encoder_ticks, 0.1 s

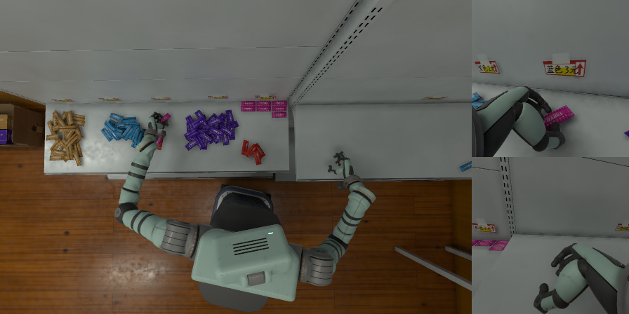R joints 14 32 22 129 83 -99 72, 474 -295 127, 16 59 -79, 97 -25 0, 22, tips 13 15 91, 14 63 92, 5 37 62. L joints 3 59 3 98 47 -43 93, 524 494 5, 48 -39 -79, -64 -77 -1, 12, tips 15 -22 91, 15 -55 92, 5 -37 56. Torso joints 151. Base. Camera 365 87 1174, 4 2 -100, 21 -98 -1
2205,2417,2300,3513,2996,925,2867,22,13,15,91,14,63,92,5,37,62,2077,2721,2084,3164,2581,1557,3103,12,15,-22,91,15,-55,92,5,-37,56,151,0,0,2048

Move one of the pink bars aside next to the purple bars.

2204,2417,2301,3513,2997,926,2866,22,14,15,91,14,63,92,5,37,62,2064,2768,2088,3195,2636,1550,3090,0,15,-25,89,16,-50,90,5,-37,55,151,0,0,2048
